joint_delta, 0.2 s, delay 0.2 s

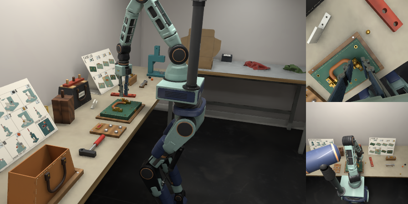R joints -19 28 -27 134 31 24 -14, 370 -30 96, 0 0 -100, -35 -94 0, 29. Torso joints 366. Base. Camera -275 1439 638, 27 -90 -35, -95 -30 4

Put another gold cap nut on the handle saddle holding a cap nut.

R640480478486459536376500 B500500500
